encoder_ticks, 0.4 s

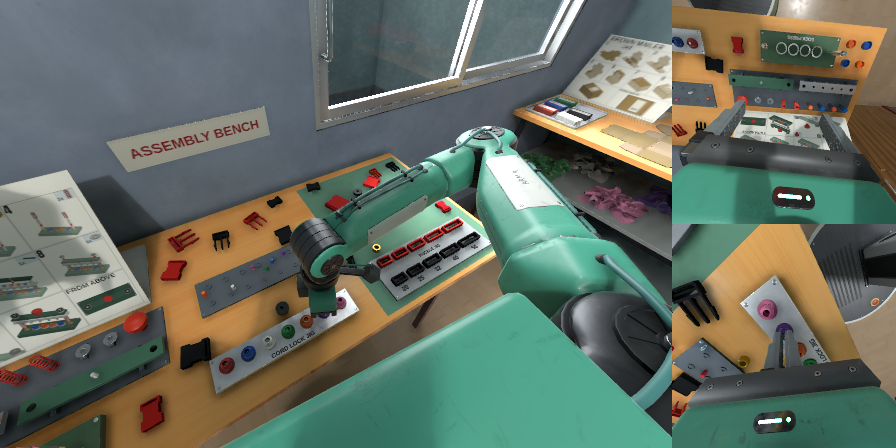R joints 82 37 -99 135 75 -85 28, 358 -110 42, 0 0 -100, -95 32 0, 5. L joints 101 82 -74 127 -71 111 -132, 386 401 286, -1 0 -100, 0 100 0, 110. Torso joints 560. Base. Camera 126 -32 570, 61 -28 -74, -42 -91 0
2980,2473,917,3589,2906,1083,2369,5,3198,2985,1211,3490,1237,3308,547,110,560,0,0,2048

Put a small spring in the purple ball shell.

2979,2473,917,3588,2905,1084,2368,15,3197,2985,1211,3491,1237,3308,547,110,560,0,0,2048
